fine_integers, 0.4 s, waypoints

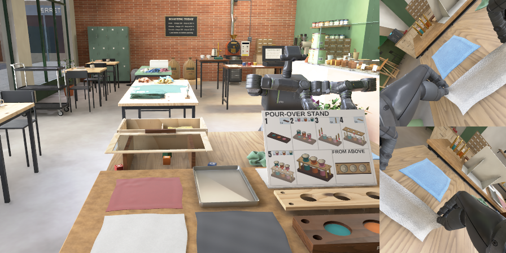R 507 22 911, 4 0 -100, 100 9 4, 0, tips 15 35 125, 21 50 126, 1 51 125, -12 46 122, -28 49 109. L 508 228 910, 4 0 -100, -99 11 -4, 0, tips 16 -40 125, 22 -52 126, 5 -51 126, -12 -46 122, -28 -49 109. Base. Camera 2401 -760 1391, -97 3 -26, 3 100 0
50656,2211,91062,21021,22999,420,18,1456,3538,12496,2114,5046,12570,144,5066,12543,-1234,4648,12199,-2769,4910,10940,50817,22790,91033,-20734,23214,-437,0,1573,-3965,12537,2217,-5228,12628,465,-5059,12551,-1200,-4623,12160,-2805,-4889,10907,0,0,0

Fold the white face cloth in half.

53730,2256,93757,20886,22851,786,0,2075,7935,10027,1791,2517,11289,468,3903,11849,-1235,4646,12201,-2702,4872,10933,53924,22828,93752,-20594,23048,-794,0,2085,-8527,9849,1764,-2493,11178,553,-3760,11865,-1201,-4637,12168,-2797,-4885,10908,-5,-2,1
